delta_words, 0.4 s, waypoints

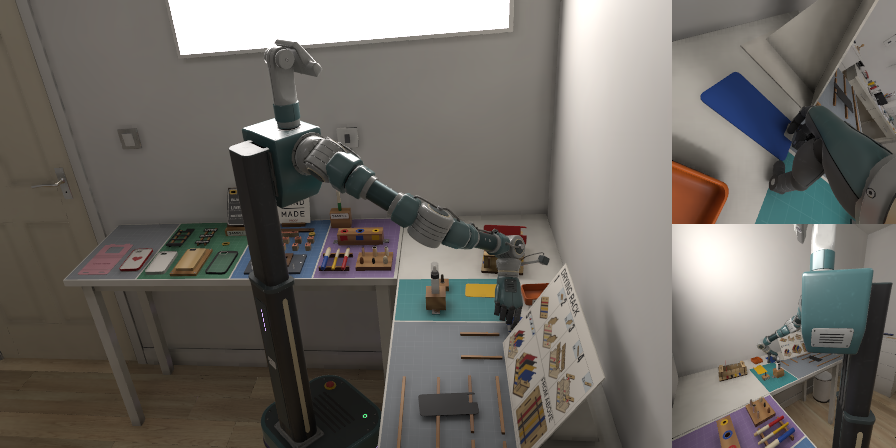R 393 1119 1420, -11 99 1, -11 0 -99, 30, tips 16 16 107, 16 78 107, 6 44 74, -10 40 66, -21 39 59. Base. Camera 1115, -5 46 89, 99 11 0

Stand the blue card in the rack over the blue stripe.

R left 1 down 2 tipaway 0 close 7t500505500i500495501m500500500r500500500l501500500 B500500500
